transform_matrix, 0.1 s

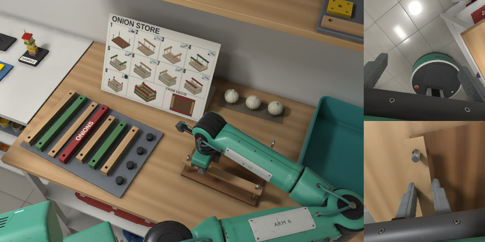R 321 -471 96, -1 0 -100, 66 -75 0, 23. L 646 251 211, 0 0 -100, 0 -100 0, 110. Base. Camera -114 -180 1060, 52 -25 -81, -40 -91 2
right matrix: 0.753 0.657 -0.006 0.321 0.657 -0.753 0.000 -0.471 -0.004 -0.004 -1.000 0.096; gripper: 0.023
left matrix: 1.000 0.000 -0.002 0.646 0.000 -1.000 0.001 0.251 -0.002 -0.001 -1.000 0.211; gripper: 0.110
base: 0.000 0.000 0.000

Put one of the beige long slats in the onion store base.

right matrix: 0.754 0.657 -0.006 0.321 0.657 -0.754 -0.001 -0.471 -0.005 -0.003 -1.000 0.065; gripper: 0.000
left matrix: 1.000 0.000 -0.001 0.646 0.000 -1.000 0.000 0.251 -0.001 0.000 -1.000 0.211
